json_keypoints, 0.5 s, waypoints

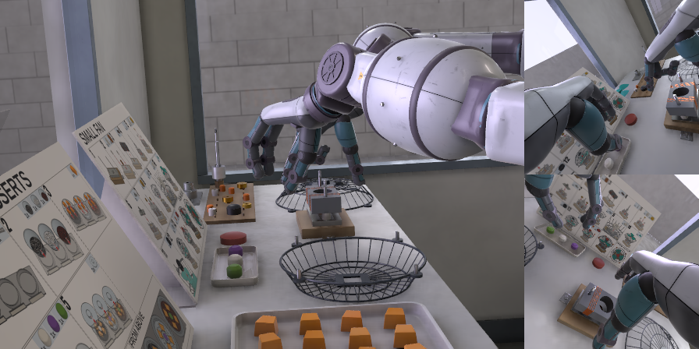R 665 -78 102, 7 -2 -100, 99 8 7, 85, tips 21 -14 152, 22 129 153, 8 55 93. L 744 97 147, 25 -24 -94, -69 64 -35, 40, tips 22 -28 153, 30 -88 154, 6 -88 154. Base. Camera 707 1263 386, 5 -98 -20, -100 -4 -5
{"right": {"points": [656.6, -75.4, 221.3, 613.0, -82.4, 98.0, 717.5, -74.0, 105.3], "thumb": [21.1, -13.7, 151.8], "index": [21.7, 129.2, 152.7], "middle": [8.5, 54.5, 93.1]}, "left": {"points": [713.7, 125.6, 259.5, 723.3, 116.4, 136.5, 764.6, 77.8, 157.3], "thumb": [21.6, -27.7, 153.3], "index": [29.6, -88.3, 154.4], "middle": [6.1, -88.4, 154.3]}, "base": [0.0, 0.0, 0.000]}

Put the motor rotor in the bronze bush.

{"right": {"points": [701.6, -140.6, 243.2, 668.3, -149.7, 121.4, 748.0, -137.3, 125.4], "thumb": [21.3, 2.8, 153.5], "index": [21.0, 109.7, 154.7], "middle": [8.8, 54.3, 93.2]}, "left": {"points": [713.7, 125.6, 259.5, 723.4, 116.3, 136.5, 764.5, 78.0, 157.2], "thumb": [21.8, -27.7, 153.3], "index": [29.6, -87.6, 154.0], "middle": [6.1, -87.6, 154.5]}, "base": [-0.1, 0.0, 0.000]}
